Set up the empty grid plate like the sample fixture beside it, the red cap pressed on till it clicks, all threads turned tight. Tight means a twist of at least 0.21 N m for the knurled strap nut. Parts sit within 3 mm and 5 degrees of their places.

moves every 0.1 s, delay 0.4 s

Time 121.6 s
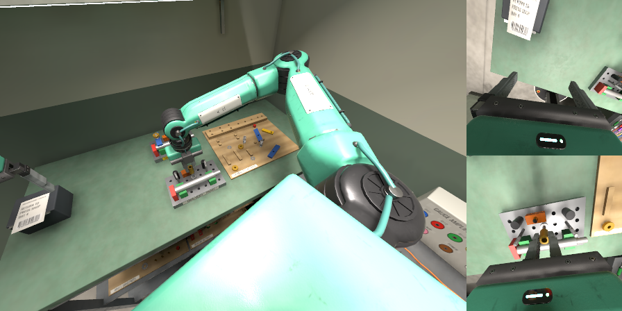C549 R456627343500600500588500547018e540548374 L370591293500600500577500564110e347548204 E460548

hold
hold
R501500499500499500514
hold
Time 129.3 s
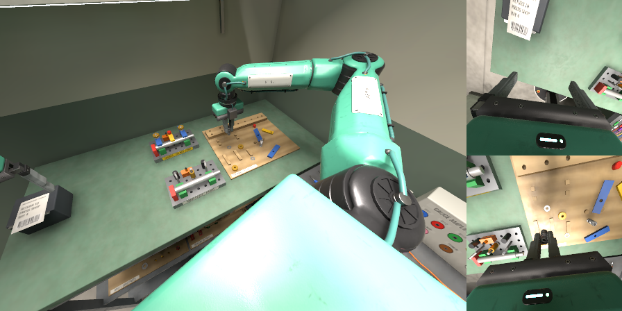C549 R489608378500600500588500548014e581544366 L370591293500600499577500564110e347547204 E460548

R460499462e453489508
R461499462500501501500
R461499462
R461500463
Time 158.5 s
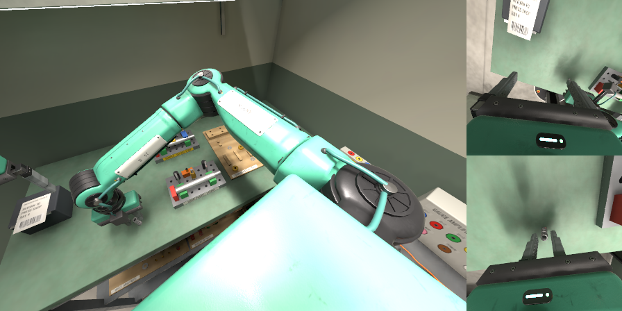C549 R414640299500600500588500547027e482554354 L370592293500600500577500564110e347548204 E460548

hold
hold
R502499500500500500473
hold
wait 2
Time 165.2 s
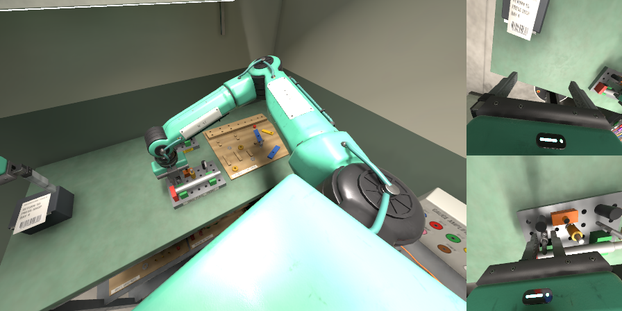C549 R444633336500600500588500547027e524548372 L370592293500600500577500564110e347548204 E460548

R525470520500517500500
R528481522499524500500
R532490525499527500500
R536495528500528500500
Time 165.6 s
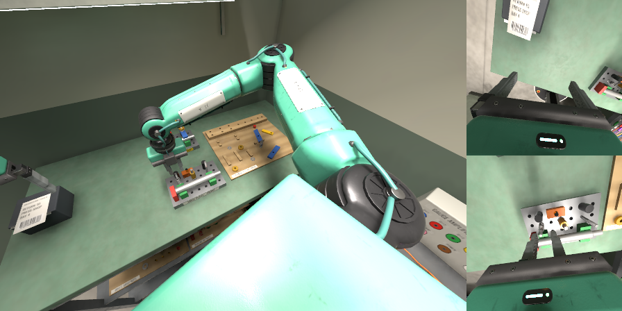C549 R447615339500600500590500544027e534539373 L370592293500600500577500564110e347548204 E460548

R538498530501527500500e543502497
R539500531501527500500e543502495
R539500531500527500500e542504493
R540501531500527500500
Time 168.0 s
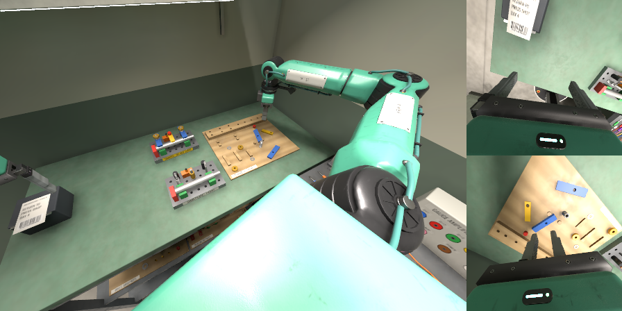C549 R538613414500600500469500405027e607553351 L370592293500600499577500564110e346548204 E460548

R504531503e493501505
R502520500e494498504
R500507499
R500501498
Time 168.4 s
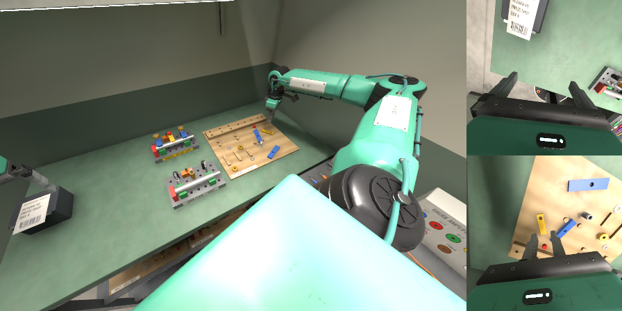C549 R547627420500600500451500413027e607555351 L370592293500600499577500564110e346548204 E460548

hold
hold
hold
hold
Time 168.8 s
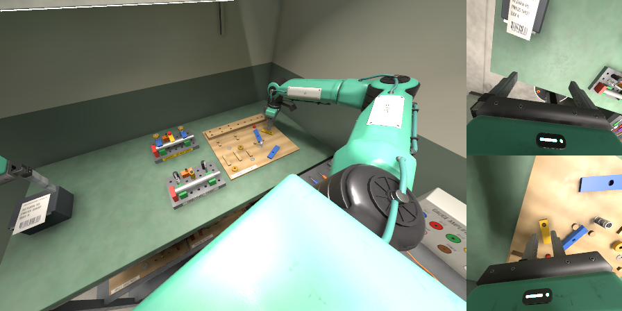C549 R548635421500600500451500413027e606555352 L370592293500600499577500564110e347548204 E460548

R499498498
R499498497
hold
hold
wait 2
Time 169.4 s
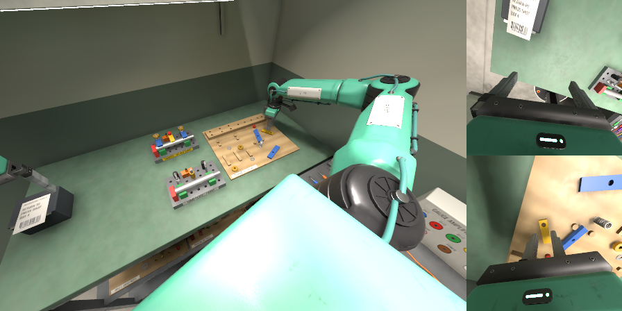C549 R548635421500600500451500413027e606555352 L370592293500600499577500564110e347548204 E460548

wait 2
R499505499500500500505
R498511500
R498516500
R499517499
R500513499
R501508498
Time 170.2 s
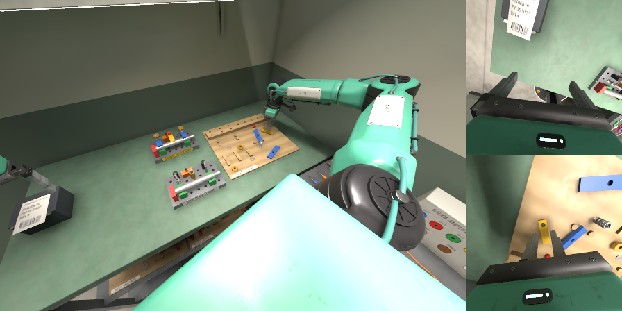C549 R547636421500600500451500413032e605555353 L370592293500600499577500564110e346548204 E460548

hold
hold
hold
hold
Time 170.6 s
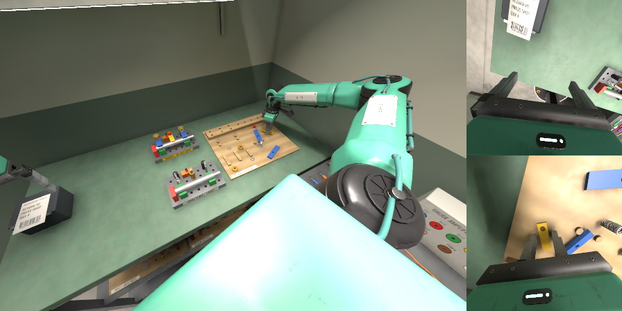C549 R547643421500600500451500413032e604556354 L370592293500600499577500564110e347548204 E460548

hold
R500499499501500500468
hold
R500499499500500500500
hold
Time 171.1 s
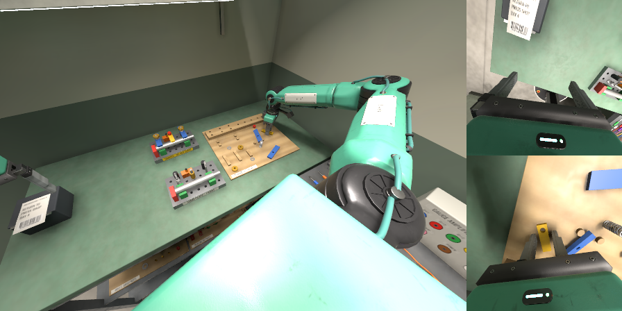C549 R547643421500600500451500413032e604556354 L370592293500600499577500564110e347548204 E460548

hold
hold
R499493498
R499484498
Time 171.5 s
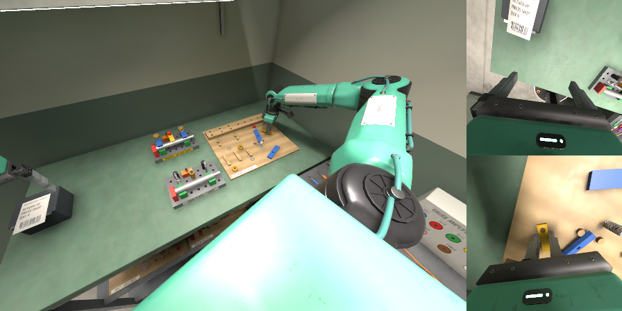C549 R547643421500600500451500413019e604556354 L370592293500600499577500564110e347548204 E460548

R498470497
R496457494
R490452489500497500500
R484456484500492500500
R479465480500485500500
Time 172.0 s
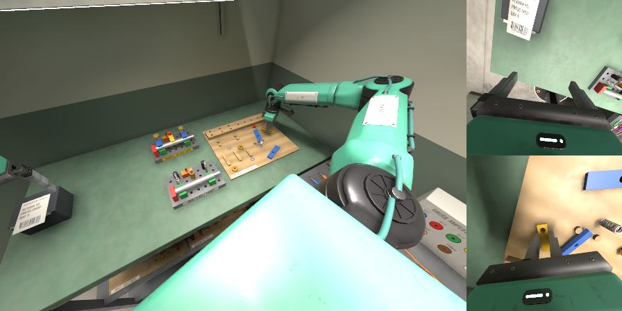C549 R547638421500600500451500413019e605556352 L370592293500600499577500564110e347548203 E460548

R476475477500477500500
R473484474499472500500
R469490471499470500500e493493505
R466495468500470500500e489491508
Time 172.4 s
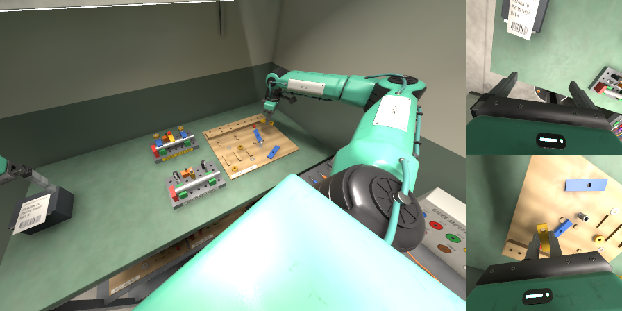C549 R541620415500600501461501408019e608554350 L370592293500600499577500564110e346548204 E460548

R465497466500470500500
R464498465499471500500
R464499466499471501500
R464499466500470501500
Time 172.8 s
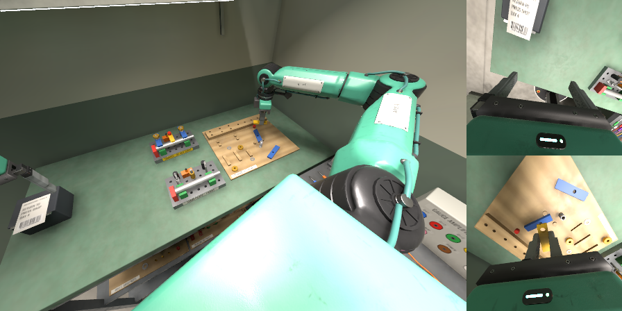C549 R528616404500600501503501400019e606552352 L370592293500600499577500564110e347548204 E460548

R465499466500470500500
R464498466500471500500
R464499466499471500500e471489516
R464499466499471500500e469488516
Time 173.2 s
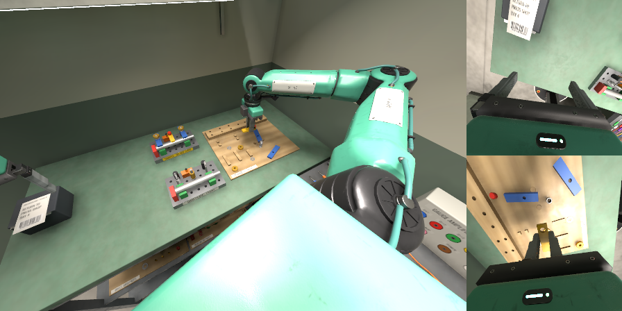C549 R513616390500600500545500410019e600550356 L370592293500600499577500564110e347548204 E460548

R465498466500471501500e467490515
R465499465500470501500e467491514
R465498466500470501500
R464498466500471500500
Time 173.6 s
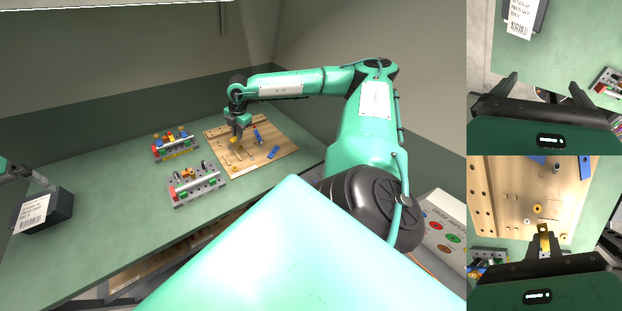C549 R498616377500600500578500437019e589546362 L370592293500600499577500564110e347548204 E460548

R464499466500471500500
R465500466500470500500
R466499467499470500500e456493509
R469500470499471500500e456492506
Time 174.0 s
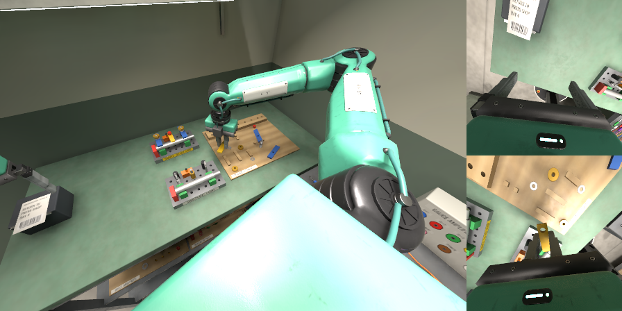C549 R483616363500600500597500476019e575543368 L370592293500600499577500564110e347548204 E460548

R473501473500471500500
R476504476500474501500
R477506477500481501500
R481509482500489500500
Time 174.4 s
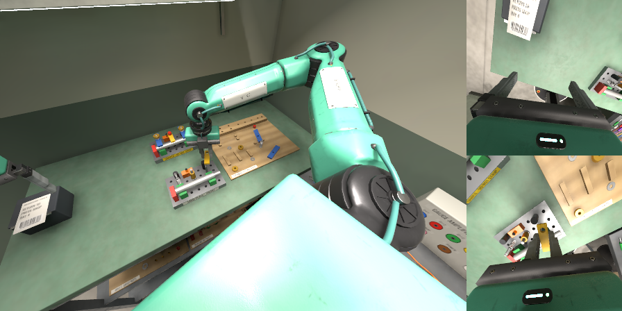C549 R469616349500600499598500519019e557540372 L370592293500600499577500564110e347548204 E460548

R488511488
R496509495
R500504498500500501500
hold
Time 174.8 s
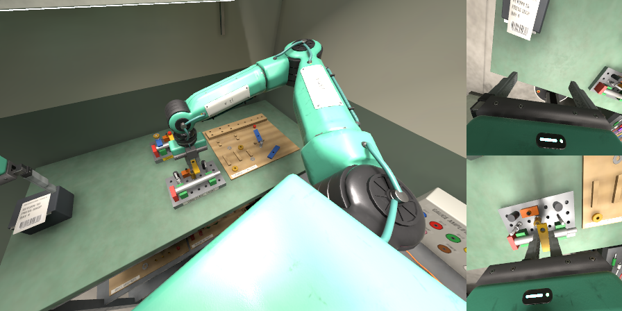C549 R459619340500600500589500546019e543540373 L370592293500600499577500564110e347548204 E460548

hold
hold
hold
R501499500
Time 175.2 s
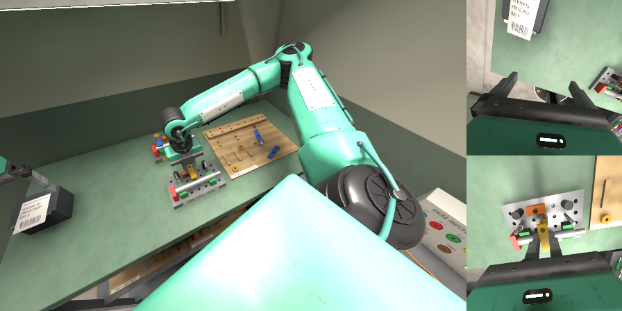C549 R458622339500600500588500547019e541542373 L370592293500600500577500564110e347548204 E460548

R502500501
hold
hold
hold
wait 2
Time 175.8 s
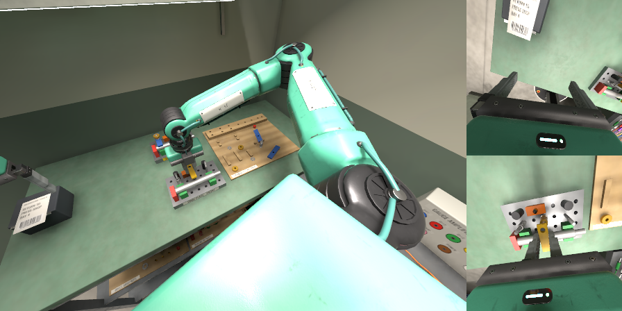C549 R458622339500600500588500547019e542542374 L370592293500600500577500564110e347548204 E460548

hold
R501503500
R501507500
R501508499
R501506499
R501507500
R501510500
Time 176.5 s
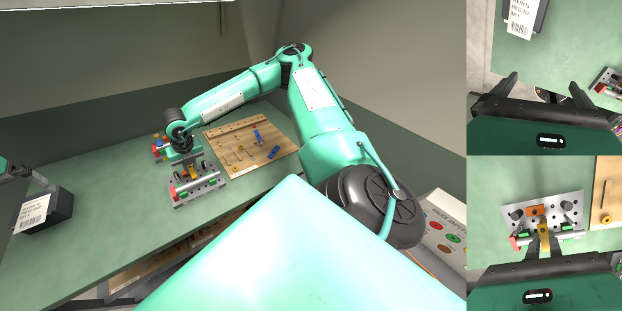C549 R458623340500600500588500547019e541543374 L370592293500600500577500564110e347548204 E460548

R501510499
R501507499
R501503500
hold
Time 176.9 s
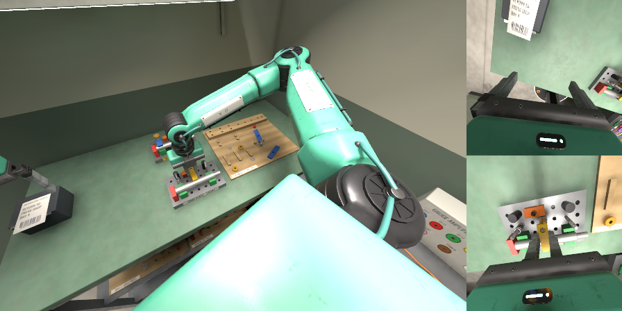C549 R458627340500600500588501547019e541545374 L370592293500600500577500564110e347548204 E460548

hold
hold
R501501499500500500513
Re498499500
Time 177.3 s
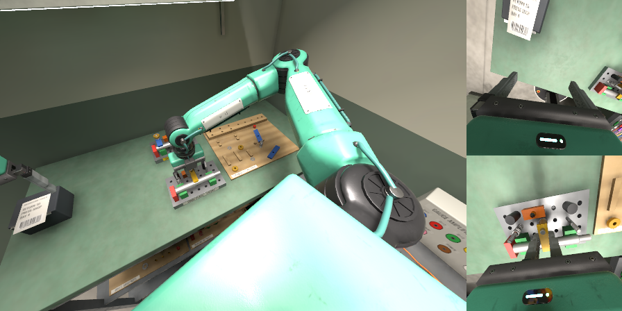C549 R458629340499600500588501547019e541546374 L370592293500600500577500564110e347548204 E460548

hold
hold
R501497500
R501488500
R503477501
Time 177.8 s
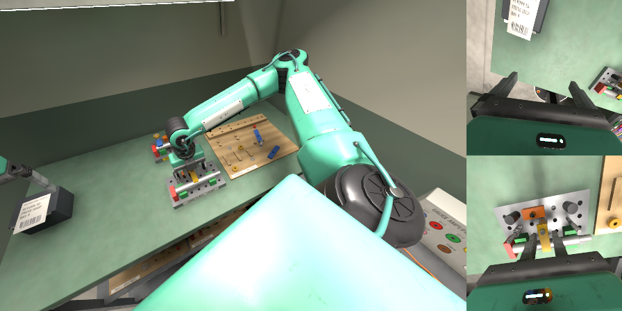C549 R458630340499600500588501547032e540546374 L370592293500600499577500564110e347548204 E460548

R510465506
R519459512e527481496
R530463520
R540474527
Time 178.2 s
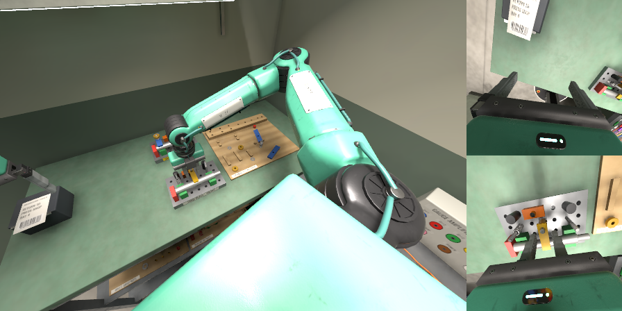C549 R459625340499600500588501547032e542544374 L370592293500600499577500564110e347548204 E460548

R547487532
R548495534500500499500e555508489
R548499534e552509486
R548500533e549513484
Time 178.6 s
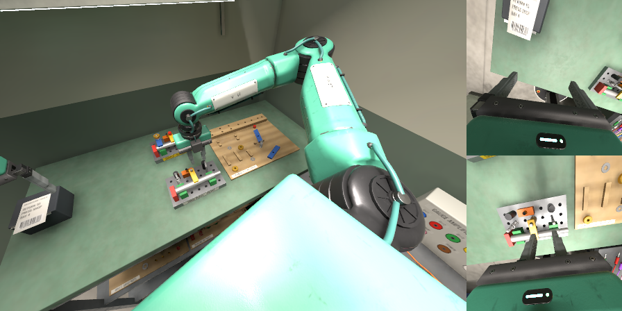C549 R470611348499600500588501547032e559539372 L370592293500600500577500564110e347548204 E460548

R548500533e547515482
R548500533e544513480
R548500533
R548500533
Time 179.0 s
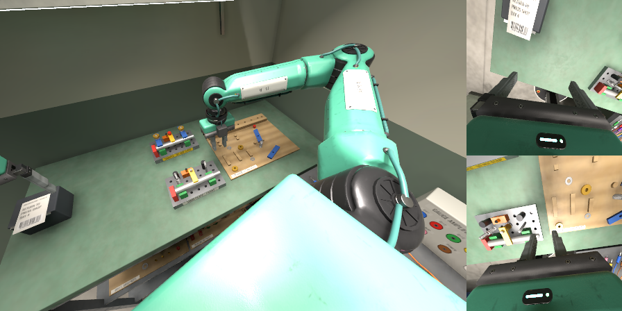C549 R490610362499600499588501547032e582543365 L370592293500600500577500564110e347548204 E460548

R547501533
R547504532
R545513531
R541522528
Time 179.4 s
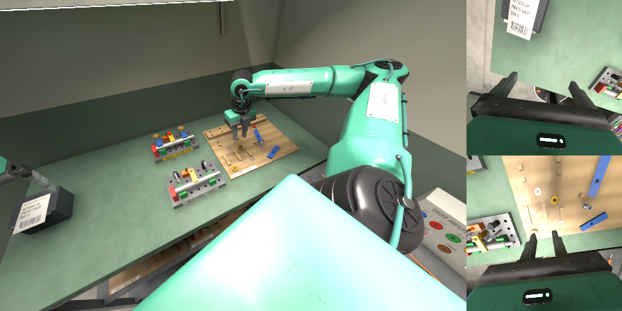C549 R510610376499600500588501547032e601549356 L370592293500600500577500564110e347548204 E460548

R530532521
R519537513
R510531506
R503520501
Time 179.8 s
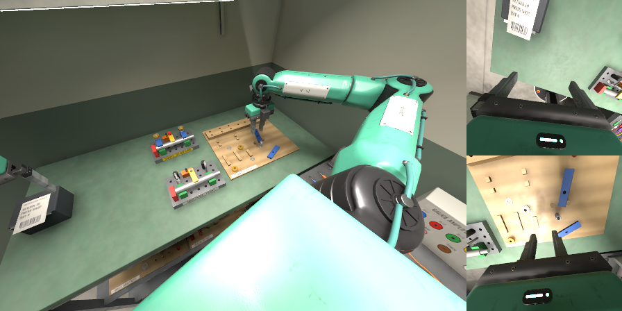C549 R528615390499600499588501547032e611555347 L370592293500600500577500564110e346548204 E460548

R500509499
hold
hold
hold
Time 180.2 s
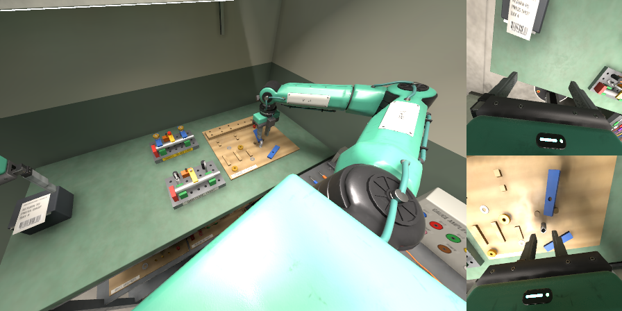C549 R534628394500600500588501547032e613557346 L370592293500600499577500564110e347548204 E460548

hold
R499498498
hold
hold
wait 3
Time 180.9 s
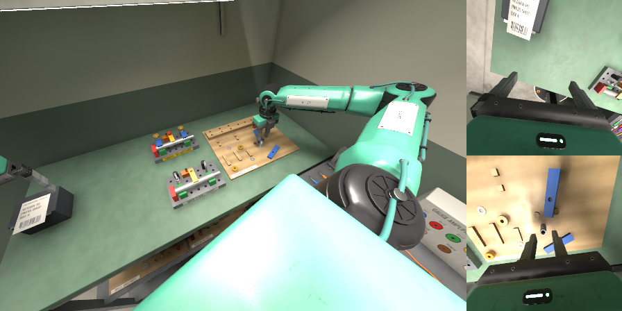C549 R533629393500600500588500547032e612557346 L370592293500600499577500564110e347548204 E460548

hold
R499506498500500500495
R499513497
R500518498
R500518499
R500515499
R500510498
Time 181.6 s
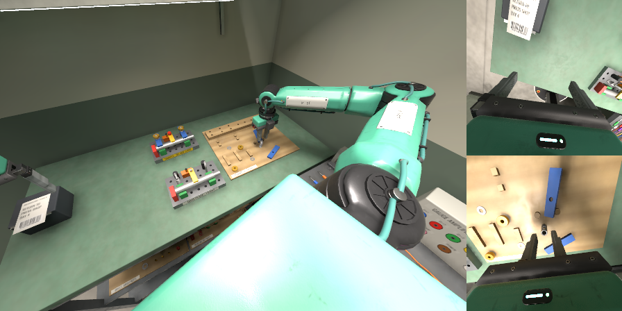C549 R533632393500600500588500547027e612557347 L370592293500600499577500564110e347548204 E460548

hold
hold
hold
hold
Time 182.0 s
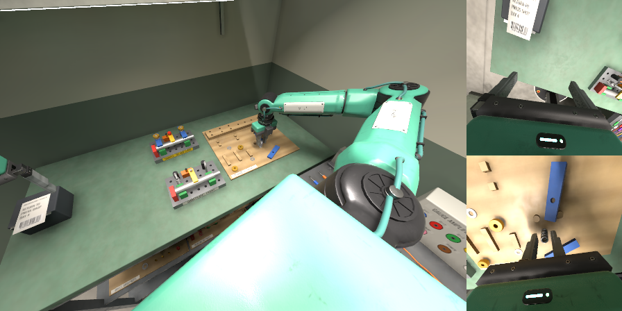C549 R533639393500600500588500547027e611558348 L370592293500600499577500564110e347548204 E460548

hold
R500499499501500500473
hold
hold
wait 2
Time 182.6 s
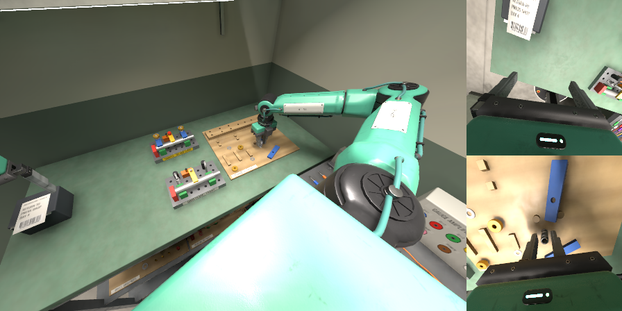C549 R533639393500600500588500547021e611558348 L370592293500600499577500564110e347548204 E460548

hold
R499495498e497496503
R497487497
R489481491
R478478483
R466477476
R458478471e476489519 Le501500502
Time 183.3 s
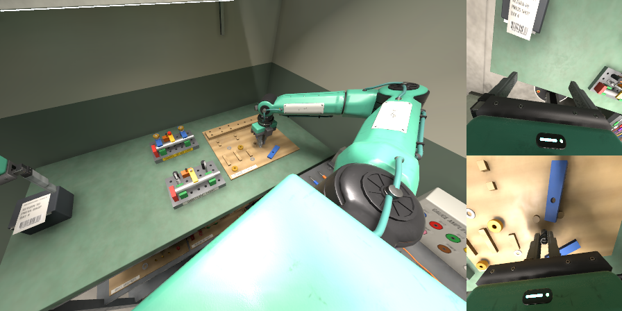C549 R533638393500600500588500547014e611558348 L370593293500600499577500564110e347548204 E460548

R455480469499500500500
R455480469
R456482468
R455482468
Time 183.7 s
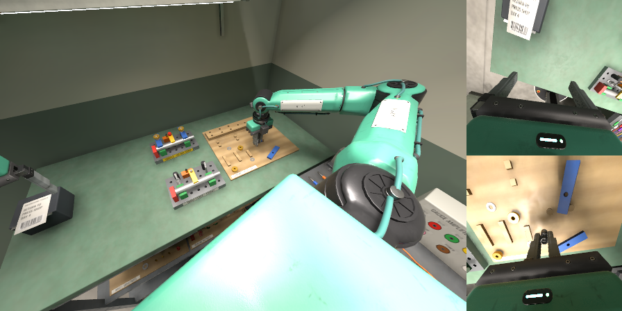C549 R522630386500600501588500547014e606555352 L370593293500600499577500564110e346548204 E460548

R455482468e458483521
R455482468e455481520
R455482468e452482518 Le500504502
R455483467e449483515
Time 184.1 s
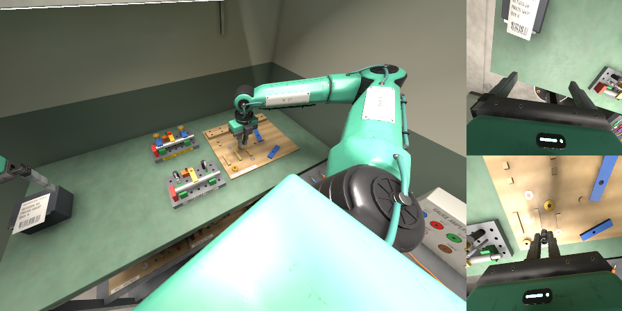C549 R504621373500600500588500547014e592549361 L370591293500600499577500564110e347547204 E460548

R457486469
R462490473
R472496480
R485503488
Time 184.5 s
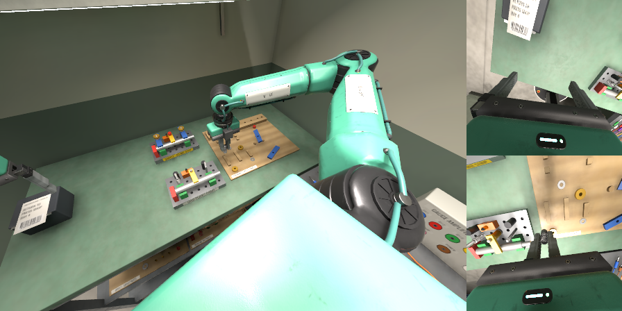C549 R485615360500600500588500547014e573542369 L370592293500600499577500564110e347549204 E460548

R494505495
R499503498
hold
hold
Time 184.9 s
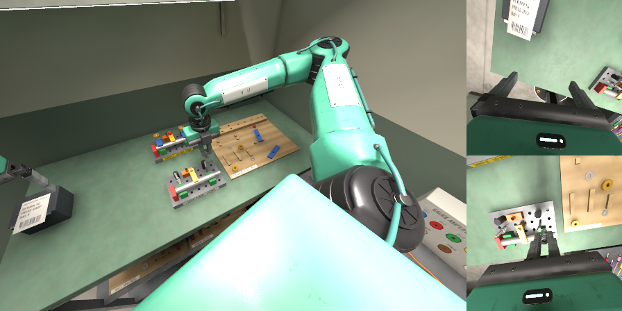C549 R471612350500600500588500547014e559538372 L370592293500600500577500564110e347548204 E460548

hold
hold
R502500500
hold
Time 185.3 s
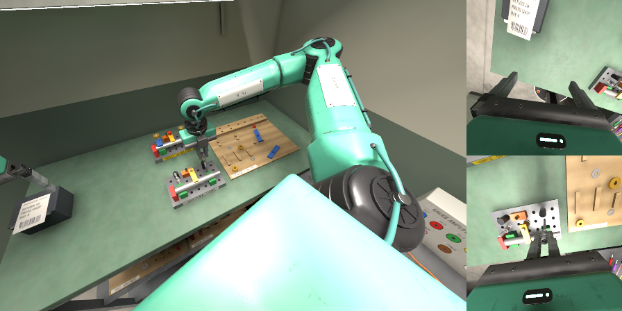C549 R469613350500600499588500547014e558539372 L370592293500600500577500564110e347548204 E460548

R502500500
hold
hold
hold
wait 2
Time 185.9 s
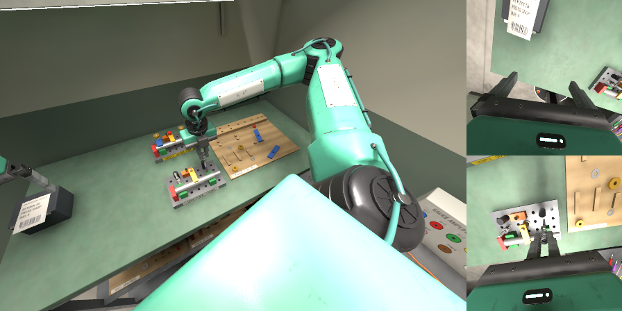C549 R470613350500600499588500547014e558539372 L370592293500600500577500564110e347548204 E460548

hold
R500503499
R499507500
R500509500
R501508499
R501509499
R501511499
R501513499
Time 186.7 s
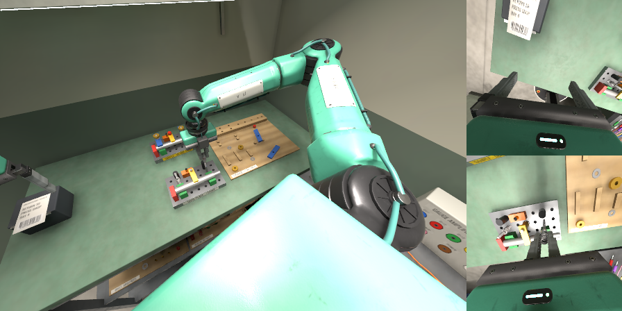C549 R469615350500600499588500547014e558540372 L370592293500600500577500564110e347548204 E460548

R501512499e495503501
R501507500
hold
hold
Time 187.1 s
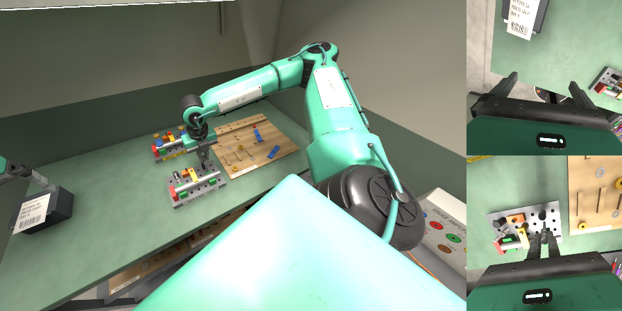C549 R470620350500600499588500547014e557543373 L370592293500600500577500564110e347548204 E460548

hold
R500506499
R500513499
R500518499
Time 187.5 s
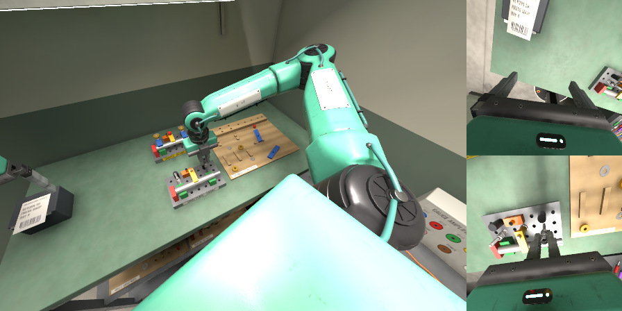C549 R470623350500600499588500547014e557543373 L370592293500600500577500564110e347548204 E460548

R501519499
R501518499
R500516499
R501512499
R501508499
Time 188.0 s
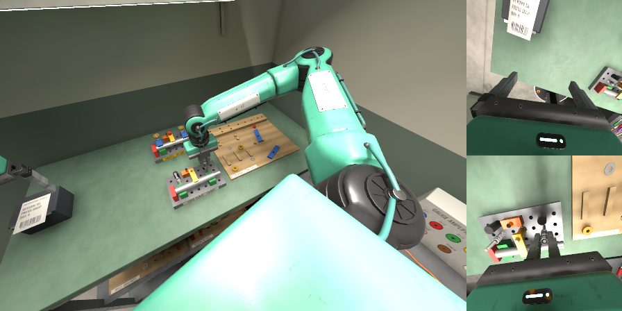C549 R469629350500600499588500547014e555546373 L370592293500600500577500564110e347548204 E460548

hold
hold
hold
R501501499500500500513
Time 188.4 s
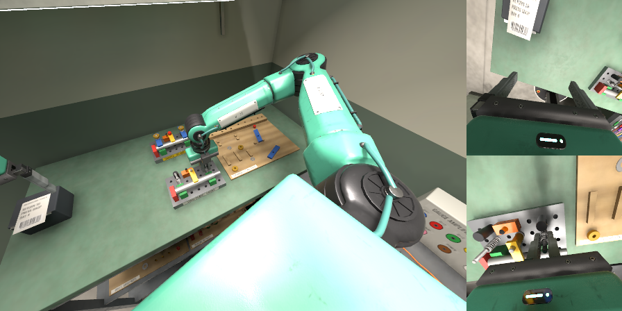C549 R470635350500600499588500547014e554549374 L370592293500600499577500564110e347548204 E460548

hold
hold
hold
R500497499
